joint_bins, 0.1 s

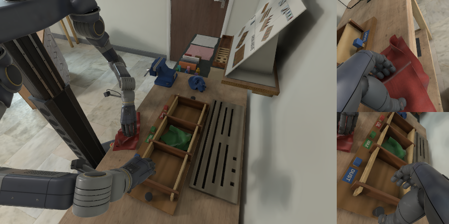R joints 55 79 -87 72 112 -74 -69, 520 -244 169, 0 0 -100, 17 99 0, 69, tips 15 5 124, 21 89 125, 4 89 125, -13 90 122, -27 88 109. L joints 87 23 -127 112 34 -63 -25, 309 16 16, 0 -1 -100, -39 92 -1, 56, tips 15 -13 125, 21 -83 126, 4 -85 125, -12 -84 122, -28 -86 109. Torso joints 694. Base. Camera 684 -404 720, -23 64 -74, 94 35 1

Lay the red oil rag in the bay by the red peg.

128 128 128 128 128 128 128 184 128 128 128 128 128 128 128 128 128 128 128 128 128 128 128 127 128 130 131 127 125 129 143 128 131 128 128 127 128 128 127 128 128 127 128 128 128 128 128 128 128 128
